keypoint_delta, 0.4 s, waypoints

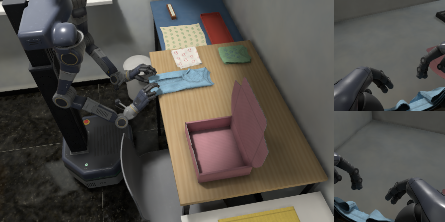R -75 1117 1049, 77 18 61, 20 -98 4, 51, tips 15 13 124, 23 80 126, 6 80 126, -10 40 66, -22 39 59. L -91 1117 1144, 93 19 -31, -21 98 -4, 52, tips 15 -13 124, 24 -80 125, 6 -80 125, -10 -41 66, -22 -39 59. Base. Camera 1996, -1 78 63, 100 1 0

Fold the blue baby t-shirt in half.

R499496500501494499499503499t500502500i500498500m500498500r500500500l500500500 L499495500499498500499507500t500498500i500502500m500502500r500500500l500500500
